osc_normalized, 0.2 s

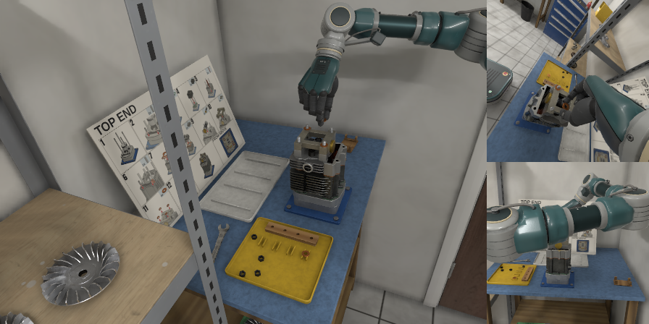R 492 -295 1043, -2 1 -100, 15 99 1, 6, tips 15 32 125, 15 62 126, 7 44 72, -10 40 65, -21 39 58. Base. Camera 308 440 1443, 41 -72 -57, -90 -43 -10

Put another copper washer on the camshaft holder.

[-0.003, -0.039, -0.006, 0.001, -0.009, -0.059, 0.93, 0.000, 0.000, 0.000, 0.000, 0.000, 0.000, 0.000, 0.000, 0.000, 0.000, 0.000, 0.000, 0.000, 0.000, 0.000, 0.000, 0.000, 0.000]
